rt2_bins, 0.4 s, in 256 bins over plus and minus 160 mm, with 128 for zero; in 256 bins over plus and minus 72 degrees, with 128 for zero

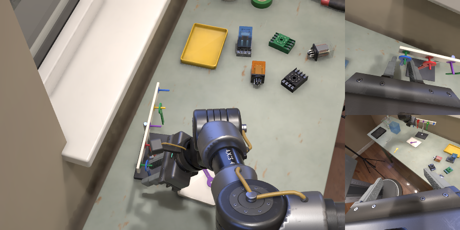R 463 0 376, -12 72 -68, 99 16 -1, 110. L 535 655 112, 40 55 -74, 81 -59 0, 32. Camera -34 809 1191, 52 -20 -83, -43 -90 -6

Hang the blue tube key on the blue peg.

0 128 128 128 128 128 128 0 128 128 129 128 128 128 255
